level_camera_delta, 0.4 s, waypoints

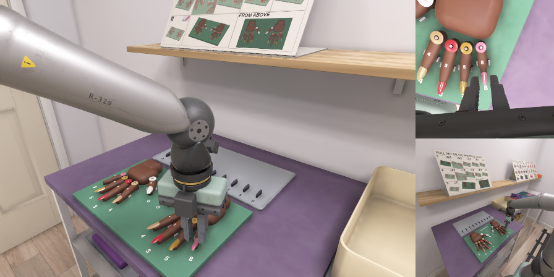R -31 363 360, 0 100 0, 95 0 -30, 16. Base. Camera 414, -1 42 91, 100 2 0

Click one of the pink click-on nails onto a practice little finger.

R500506501500500500500 B500500500
